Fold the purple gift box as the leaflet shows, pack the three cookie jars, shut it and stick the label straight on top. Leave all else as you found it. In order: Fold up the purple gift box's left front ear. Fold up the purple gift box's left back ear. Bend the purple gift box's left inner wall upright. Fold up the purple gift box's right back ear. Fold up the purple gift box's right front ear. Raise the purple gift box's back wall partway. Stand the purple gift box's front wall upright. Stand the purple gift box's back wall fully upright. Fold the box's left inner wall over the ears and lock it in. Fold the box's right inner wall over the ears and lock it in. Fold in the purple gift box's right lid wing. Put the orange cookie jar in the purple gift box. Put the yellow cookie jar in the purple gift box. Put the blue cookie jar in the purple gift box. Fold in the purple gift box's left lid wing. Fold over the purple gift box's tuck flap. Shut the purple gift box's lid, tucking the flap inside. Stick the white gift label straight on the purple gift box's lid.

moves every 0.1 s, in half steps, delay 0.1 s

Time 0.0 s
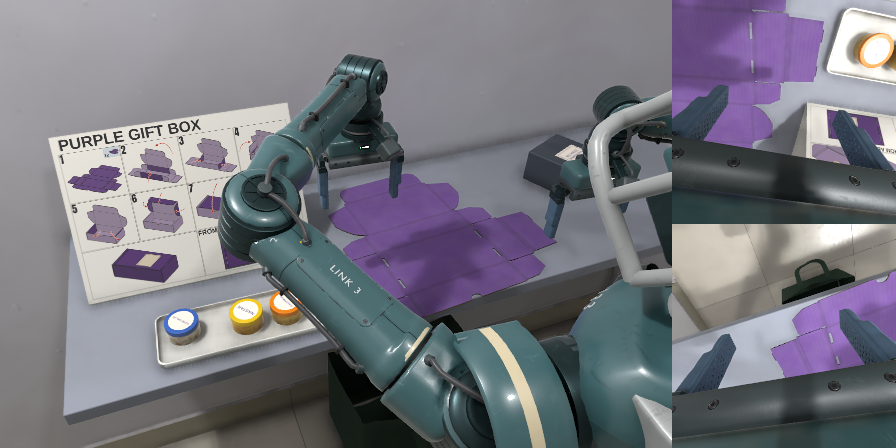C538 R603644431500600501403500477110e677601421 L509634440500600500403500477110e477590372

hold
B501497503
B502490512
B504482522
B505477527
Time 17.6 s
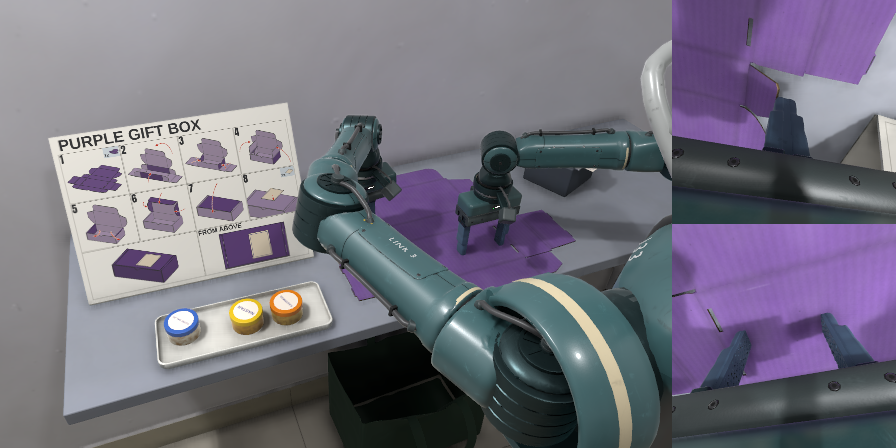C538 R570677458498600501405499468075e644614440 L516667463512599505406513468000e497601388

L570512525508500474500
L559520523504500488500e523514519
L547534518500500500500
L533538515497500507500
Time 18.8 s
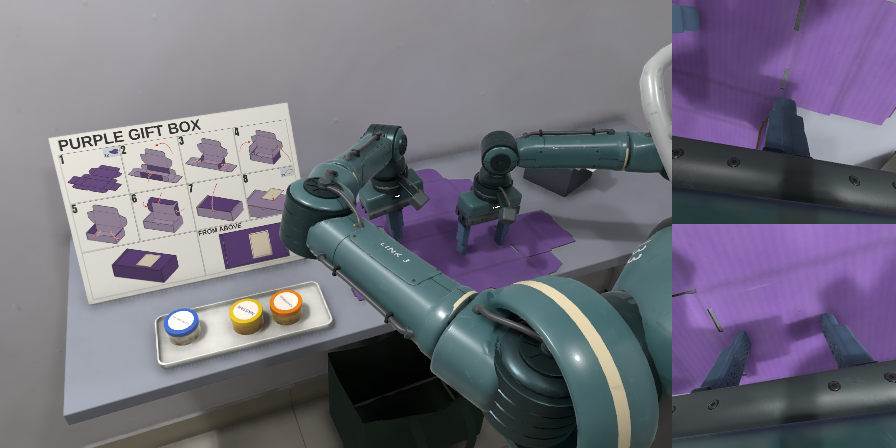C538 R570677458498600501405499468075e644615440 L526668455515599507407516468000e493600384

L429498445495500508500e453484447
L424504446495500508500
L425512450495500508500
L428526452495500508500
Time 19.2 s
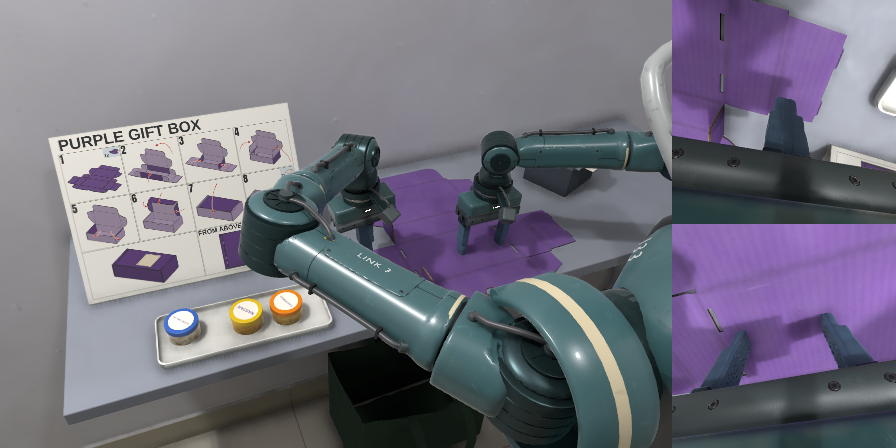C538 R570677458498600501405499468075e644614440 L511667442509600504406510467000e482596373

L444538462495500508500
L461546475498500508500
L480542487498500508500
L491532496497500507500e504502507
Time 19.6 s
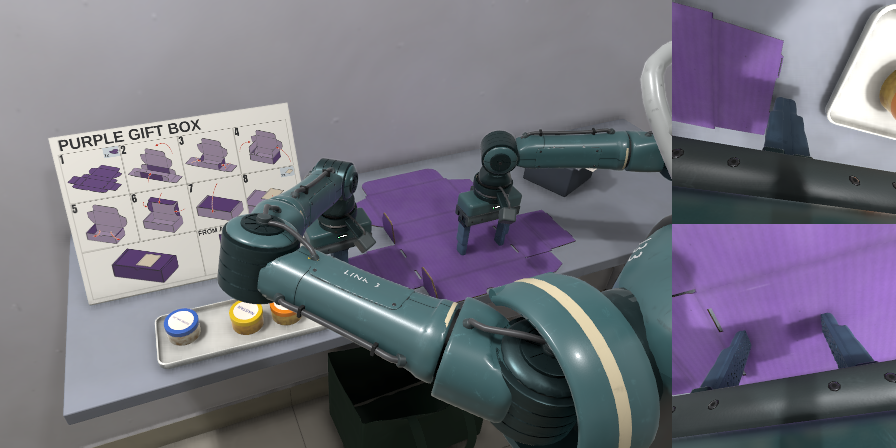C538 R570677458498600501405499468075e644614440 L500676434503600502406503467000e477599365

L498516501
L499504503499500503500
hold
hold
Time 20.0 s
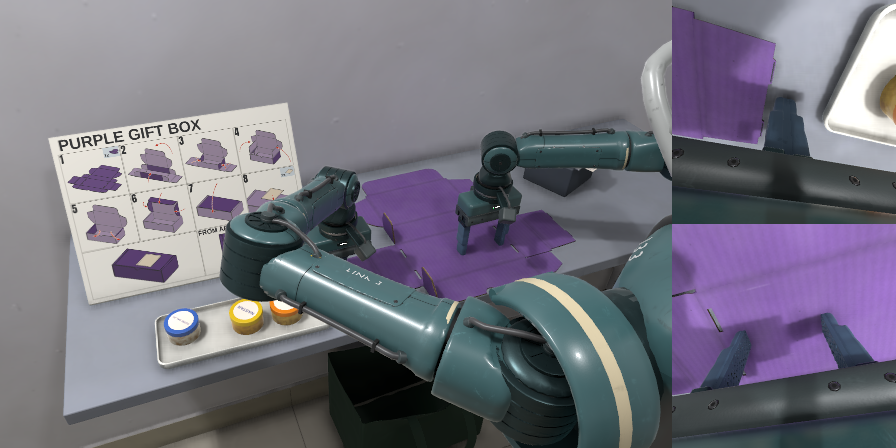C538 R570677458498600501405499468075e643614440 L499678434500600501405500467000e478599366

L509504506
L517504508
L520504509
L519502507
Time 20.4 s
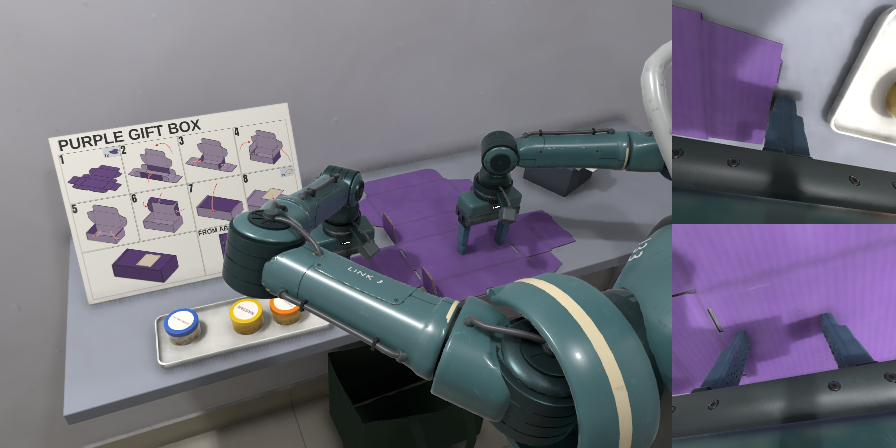C538 R570677458498600501405499468075e643614440 L501678435499600501406500467000e478599367

L513496506
L512488504
L516474507502502492500
L521464508504502483500
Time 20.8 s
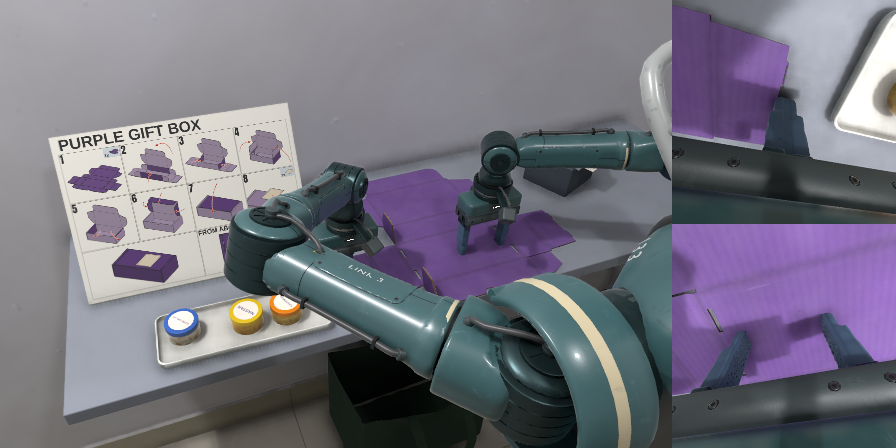C538 R570677458498600501405499468075e644614440 L502676435499600500406499467000e479599368

L531458512509500476500
L545456517511500468500
L568466526512502462500
L579490529512502467500e504512510
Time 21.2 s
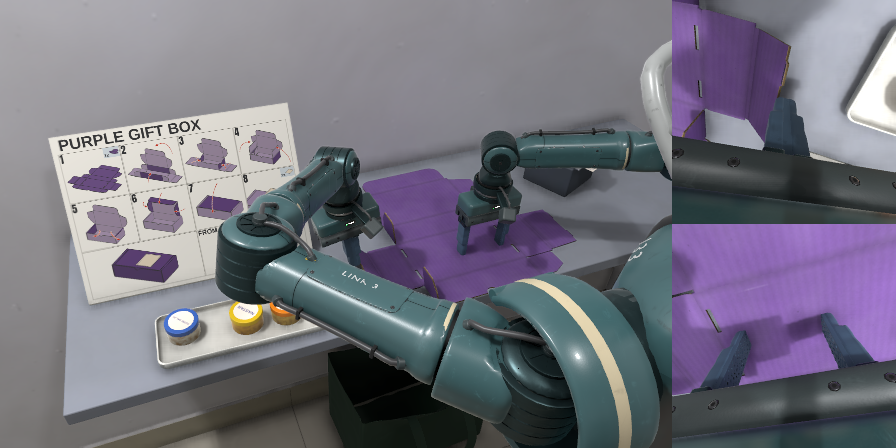C538 R570677458498600501405499468075e644614440 L508667438518598507407519468000e477598364

L549528519503500489500
L512558504496500512500
L489566497491500527500
L483552496488500531500
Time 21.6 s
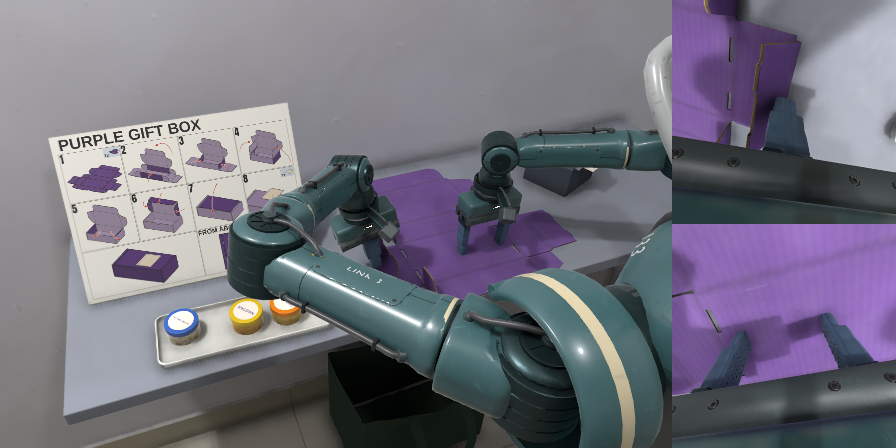C538 R570677458498600501405499468075e643613440 L516673440520598508408522468000e479600368

L494532499489500528500
L508516505491500524500
L514504508495500515500
L519502507
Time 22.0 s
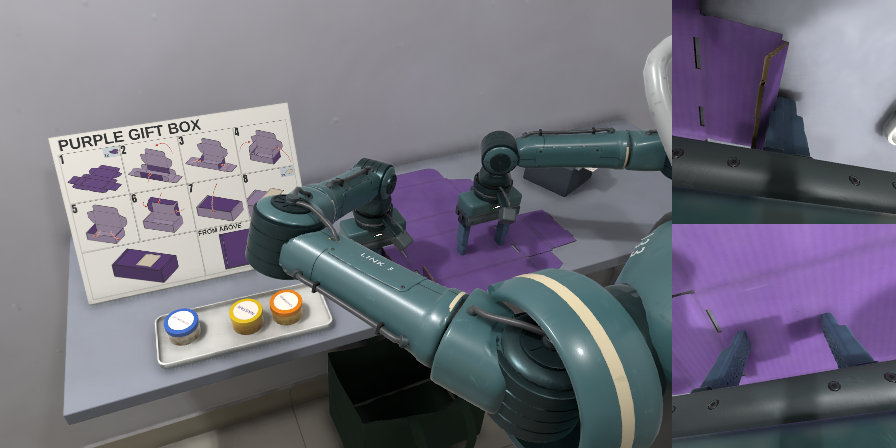C538 R570677458498600501405499468075e643613440 L515678440500600500406500467000e484600375

L519496507
R502520499 L519486507501502494500e504486502
L514474508504502491500e496486493
L517464508506500482500e488490484
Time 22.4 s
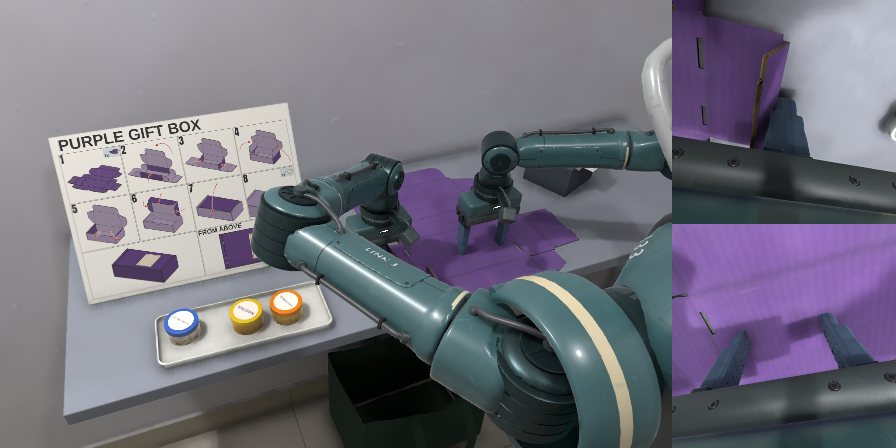C538 R570677458498600501405499468075e644614440 L517676440500600500405500467000e486598377

L522460510509500473500e479496473
L532460513512502467500
L544466518512502467500
L558476521508502471500
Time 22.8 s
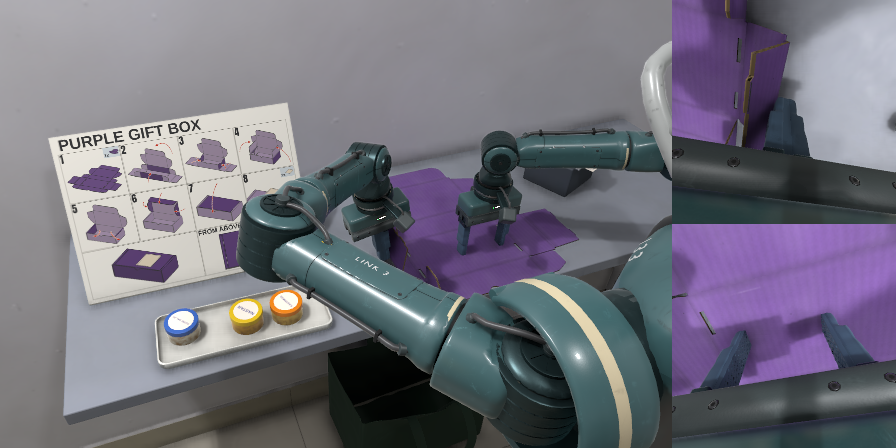C538 R570677458498600501405499468075e644614440 L522668442519598507408521468000e482597372

L560496522504500483500
L549500519
L520468509
L493428500e495462489
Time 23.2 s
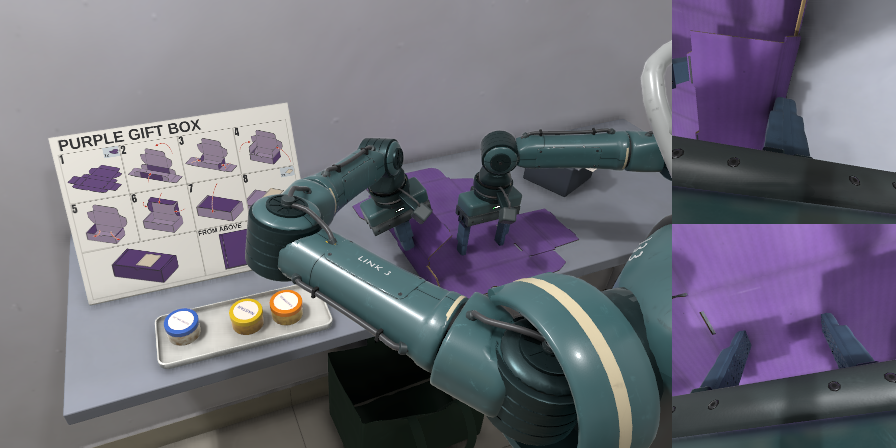C538 R570677458498600501405499468075e644614440 L533665446529595510410530469000e483599374

L488404500496500509500
R504516500 L501410502494500520500
R514500503 L526438512493500519500
R528480507499498498460 L547474518494500513540
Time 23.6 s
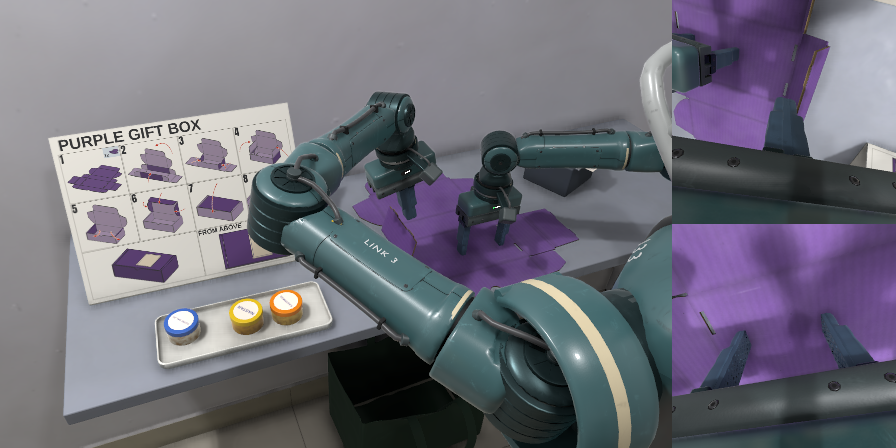C538 R570677457499600501405499468075e644614440 L533646446520598508408522468000e485589375

R550460505500498500460 L567502525496500509540
R570450499501500502460 L577524526498500508540e559498553
R589464488500500500460 L565556521498500508540e553514547
R597480478498500501460 L542584514498500508540e542528538
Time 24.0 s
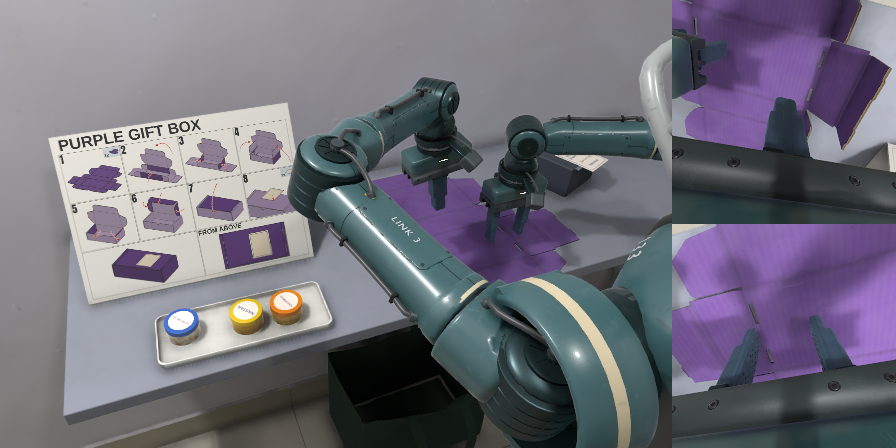C538 R583668458498600501405499468048e654611441 L547648451513599505406514468000e497586385

R600500471497500499460 L522598510498500508540
R597514471499500498465 L513596506498500508540
R580532477 L507588503498500508540
R553544484 L503576501498500508540
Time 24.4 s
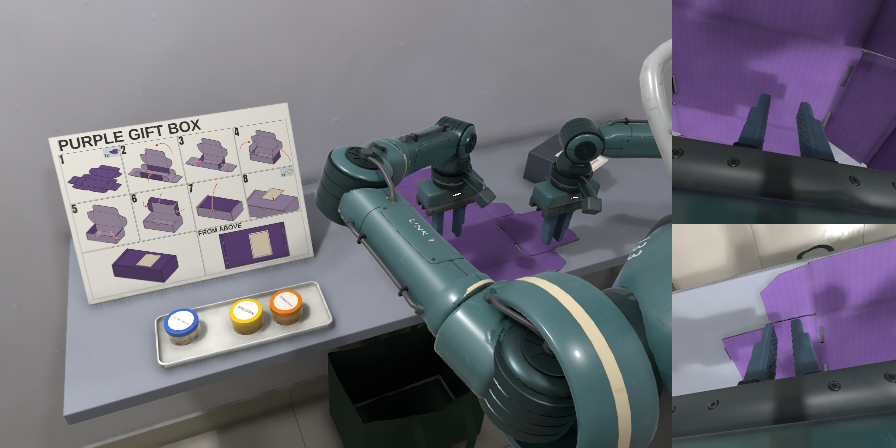C538 R604669452499600501405499467012e676610437 L552669453506600502406507467034e505594392

R528544492e523512488 L501560502498500508540e523524511
R512534497e507506496 L500540500497500507540e521512511
R504518500 L499522498499500506540
L492522498498500501535
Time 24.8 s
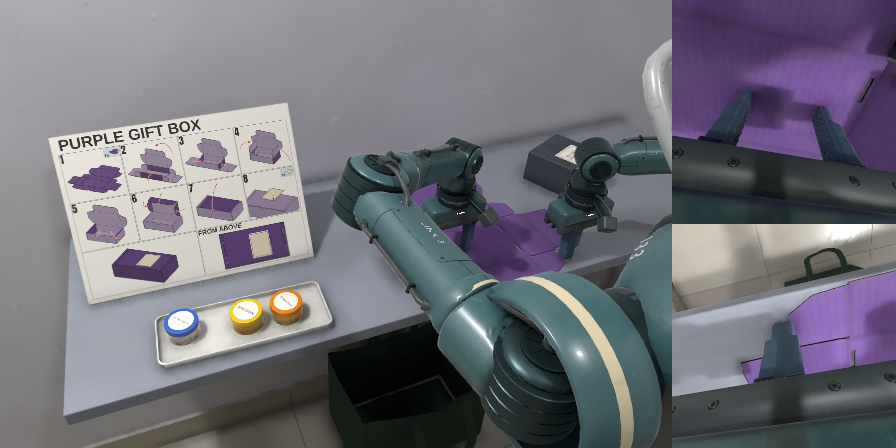C538 R610677450498600501406499467000e683612434 L554677454501600501405501467069e510599396

L485522495
hold
R503510501 L478524495498500501500
hold
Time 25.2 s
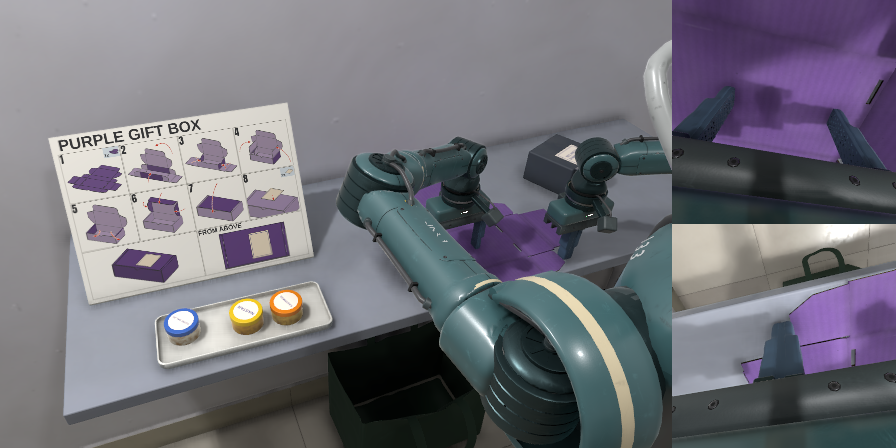C538 R609677450498600501406498467000e683612434 L555677454501600501405501468098e511599396

R501508502
R496504505
R493504504500498500500
R489504502 L488522496
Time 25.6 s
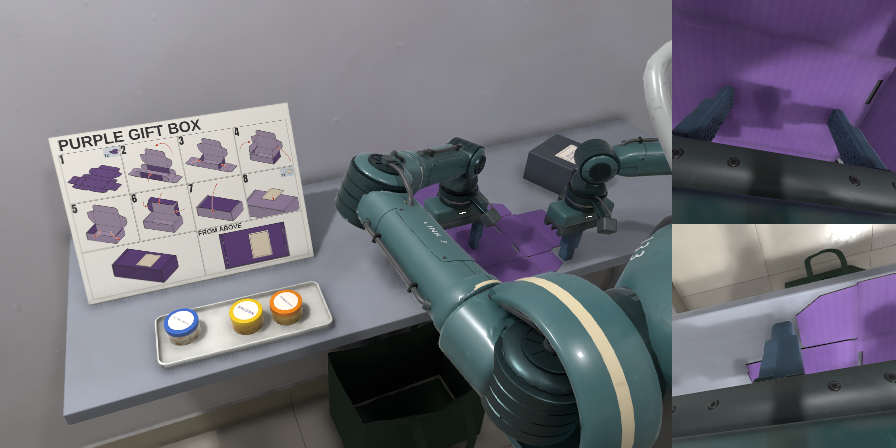C538 R610677450499600501406499467000e683613434 L554678454500600501405500467099e511599396

R487500501
R487494501
R491482501
R491472501
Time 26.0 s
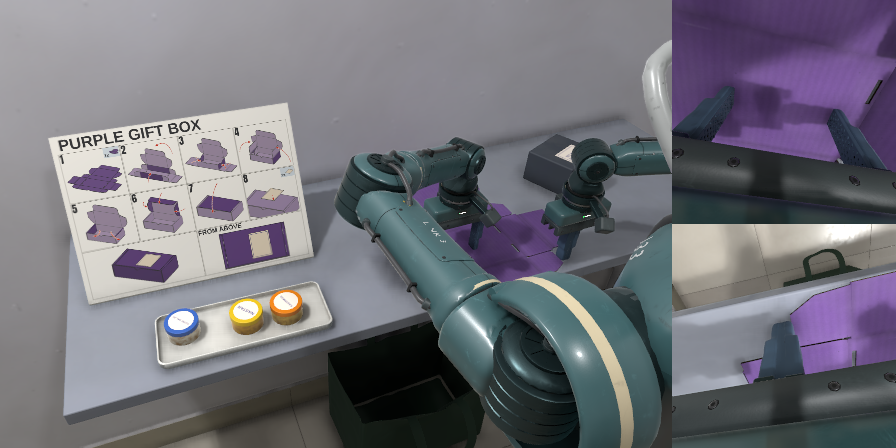C538 R608676450499600501406499466000e682613435 L554678454500600501405500467099e511599396

R485466498499500506500
R475462494493500516500
R462464488489500528500
R447478483488500533500
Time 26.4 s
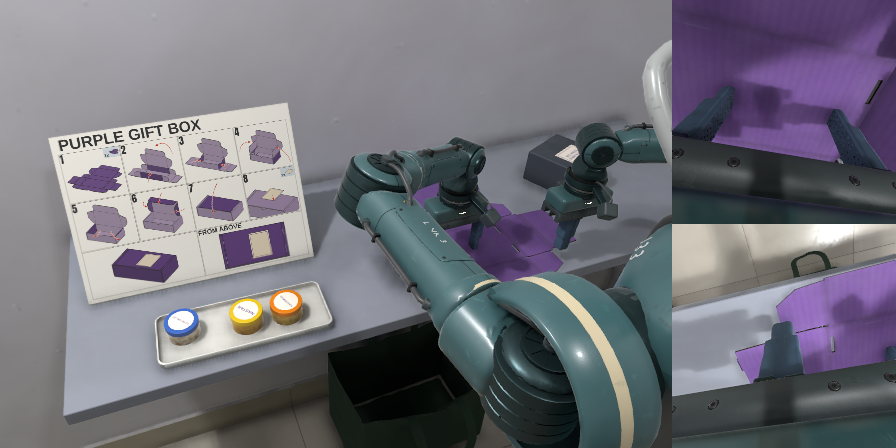C538 R604668449490599498406490467000e683611435 L554678454500600501405500467099e511599396

R438496479489500528500
R438512479493500519500
R445526482e465512512
R458536488502500496500
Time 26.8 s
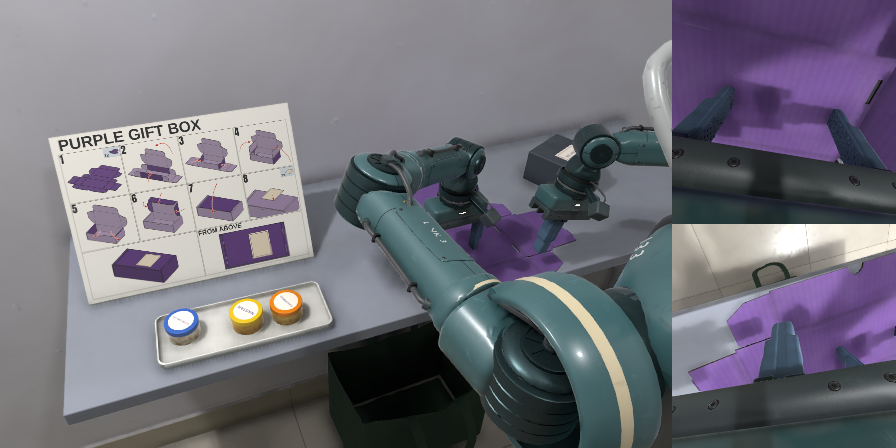C538 R592668444472596491410471468000e682614434 L554678454500600501405500467099e511599396

R470534493504500491500
R483526496502500492500
R494508509501500494500
R497484533503500493500
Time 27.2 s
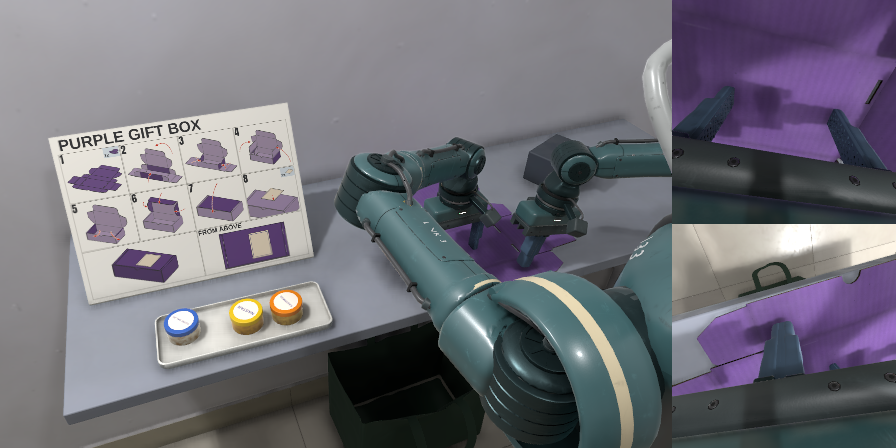C538 R586674442477597493409476467000e674616437 L554678454500600501405500467099e511599396

R500470557502500492500
R504468575502500492500
R511474587502500492500
R516480591504500491500
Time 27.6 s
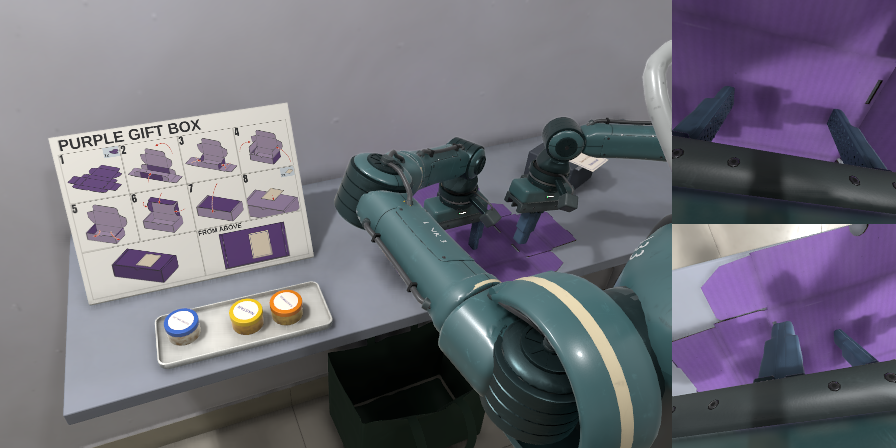C538 R587668456483598495407482467000e670613439 L554678454500600501405500467099e511599396

R521490591504500491500
R522498590503500493500e474488507
R523508591503500493500e473488505
R524518589504500491500
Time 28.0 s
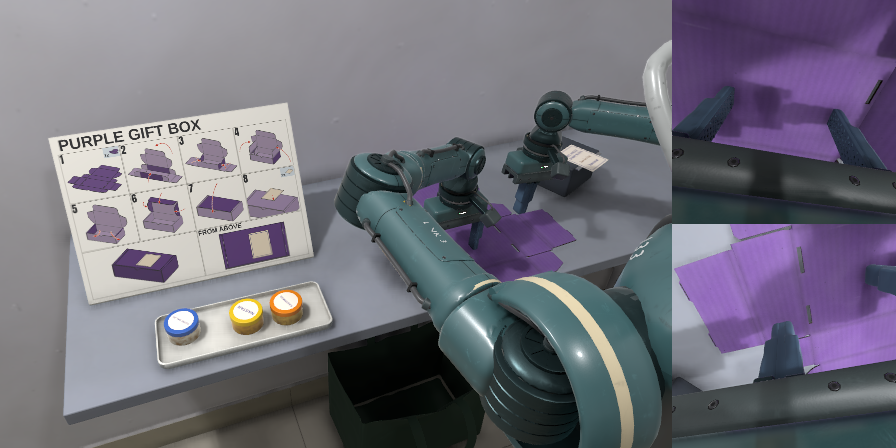C538 R592666476489599497406488467000e664610440 L554678454500600501405500467099e511599396

R520530579504500491500
R515542559505500492500
R509546537505500492500
R504540518504500491500
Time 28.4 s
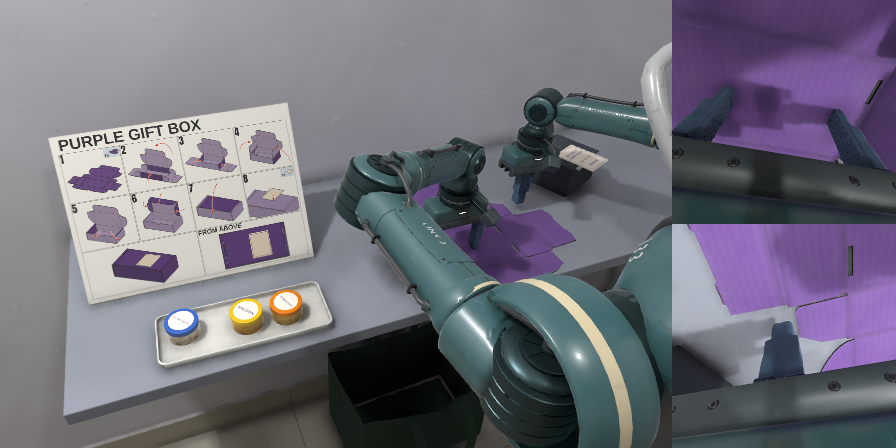C538 R597673490495600499406495466000e656611441 L554678454500600501405500467099e511600396

R500528507503500493500
R497514502502500496500
R499504503
hold
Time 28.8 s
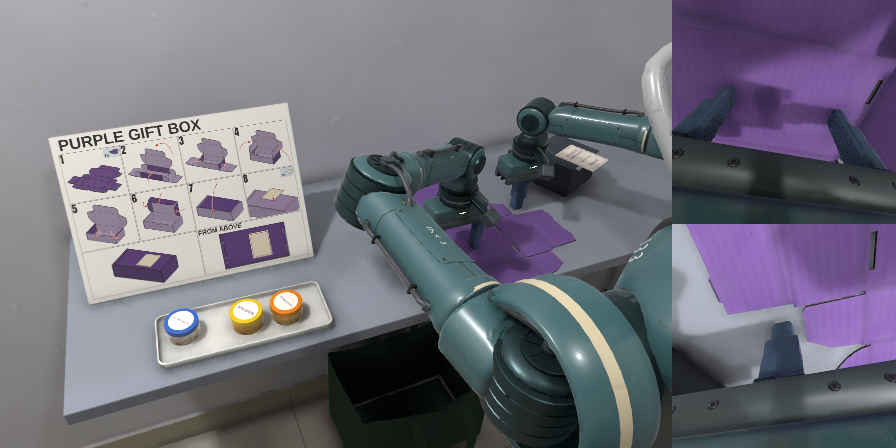C538 R597678492499600501406499466000e652613441 L554678454500600501405500467099e511600396

hold
R487502498 L494522499
R478504495 L500522500
R478504495
R485502495
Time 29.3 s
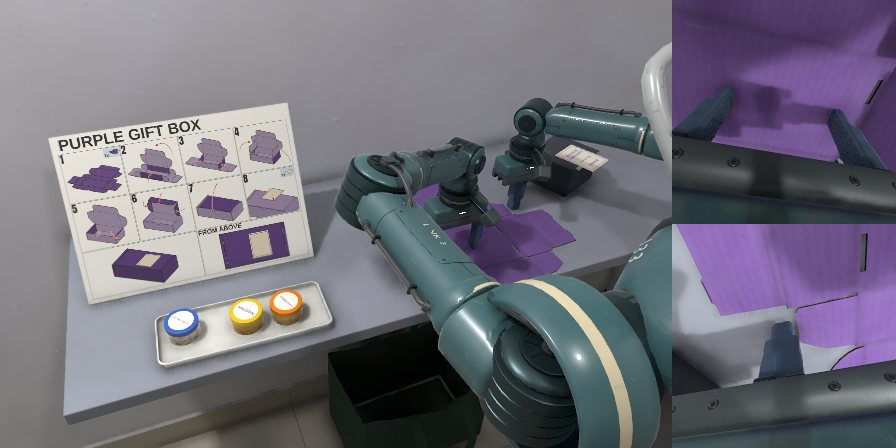C538 R595678491499600501406499466000e650613441 L554678454500600501405500467099e511600396

R489496497
R489488497
R486476497
R482470494498500504500
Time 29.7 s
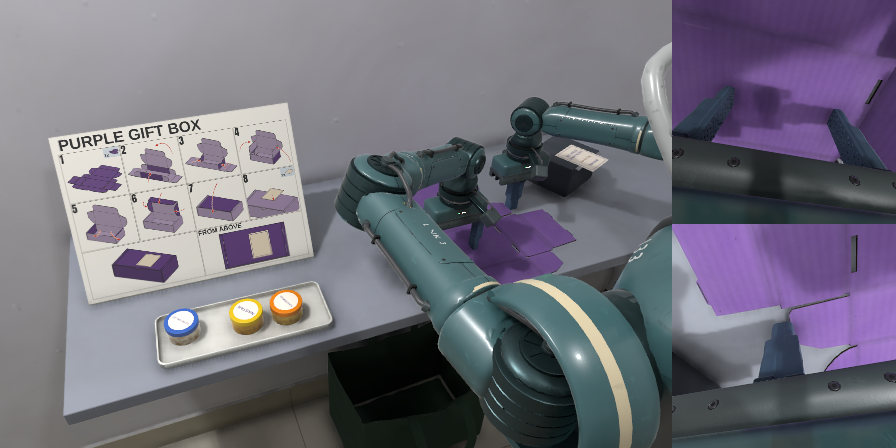C538 R594676491500600501406500467000e650613441 L554678454500600500405500467099e511600396

R473464491495500515500
R462462488491500527500
R444474481488498533500e507500500
R430494477486498534500e496510498
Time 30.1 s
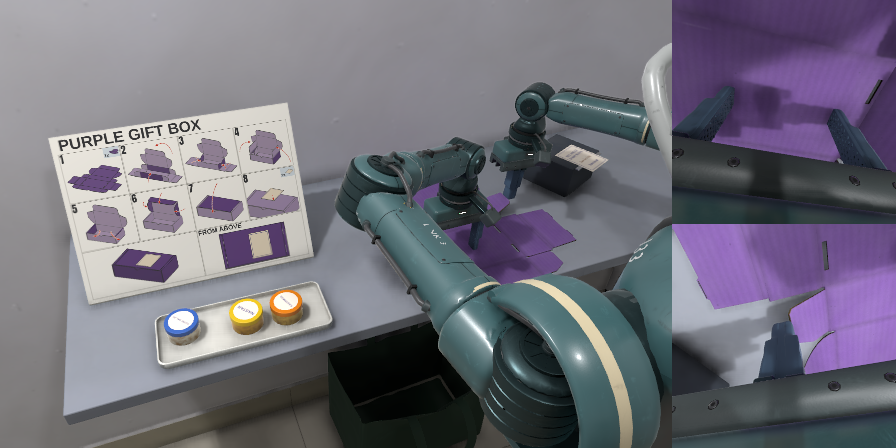C538 R590668489490600498406490467000e652610441 L554678454500600501405500467099e511600396

R429516476490498525500
R439524481494500513500
R454532486500500500500
R466538490502500492500
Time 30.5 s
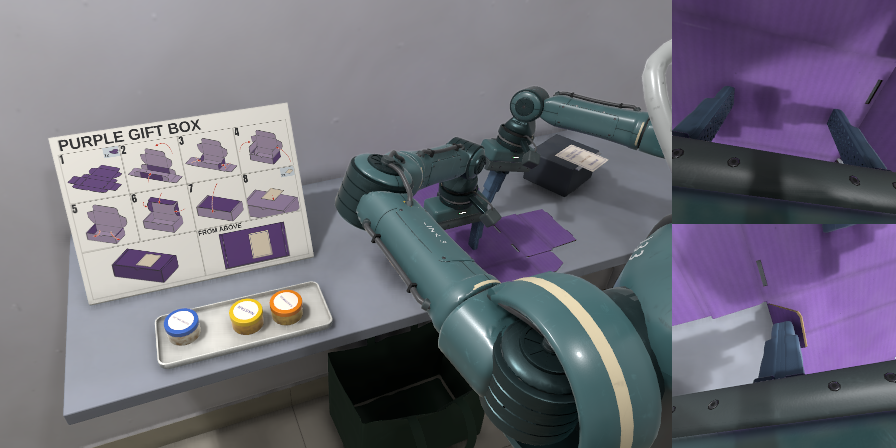C538 R576668484473596491410471468000e648613440 L554678454500600500405500467099e511599396

R481532495502500492500
R493518497501500494500
R513496487503500493500
R534476472502500492500
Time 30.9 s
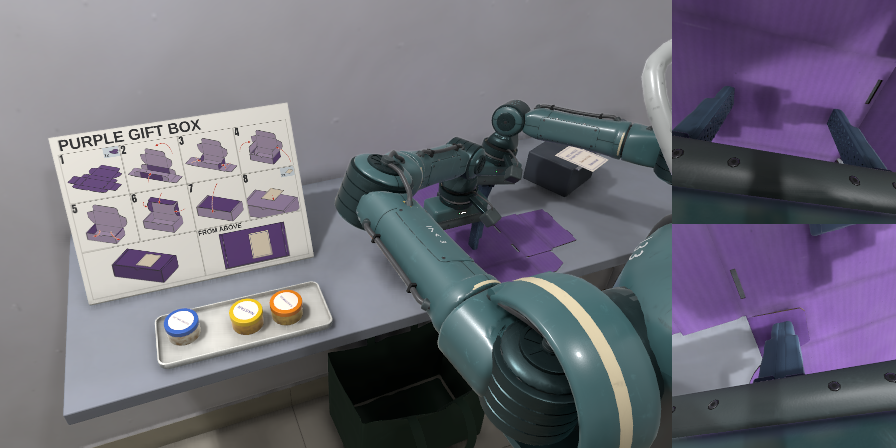C538 R571674482478597493408476467000e642615439 L554678454500600500405500467099e511599396

R553468460502500492500
R564472451502500492500e585478501
R568482446502500492500e587478496
R570488445500500493500
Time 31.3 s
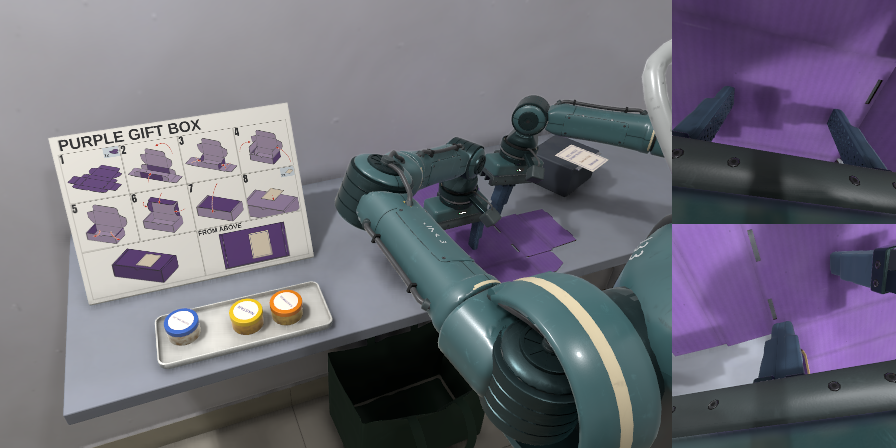C538 R582668473483599496407483467000e657612441 L554678454500600500405500467099e511599396

R572496446500500493500
R574502445502500492500
R571514447501500490500
R567526449499500491500
